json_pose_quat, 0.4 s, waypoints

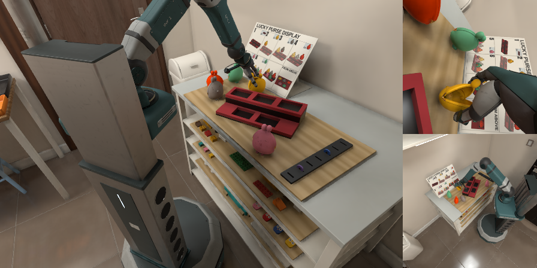R 627 -258 883, 5 -50 -87, 97 21 -6, 72, tips 15 4 124, 21 91 126, 5 91 125. Base. Camera -439 -507 1440, 67 38 -63, 42 -90 -9
{"arm": {"position": [0.627, -0.258, 0.883], "rotation": [0.181, 0.599, 0.758, -0.186], "gripper": 0.072, "thumb": [0.015, 0.004, 0.124], "index": [0.021, 0.091, 0.126], "middle": [0.005, 0.091, 0.125]}, "base": [0.000, 0.000, 0.000]}

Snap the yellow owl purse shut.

{"arm": {"position": [0.628, -0.258, 0.889], "rotation": [0.181, 0.599, 0.757, -0.186], "gripper": 0.058, "thumb": [0.015, 0.007, 0.124], "index": [0.021, 0.077, 0.126], "middle": [0.004, 0.088, 0.125]}}
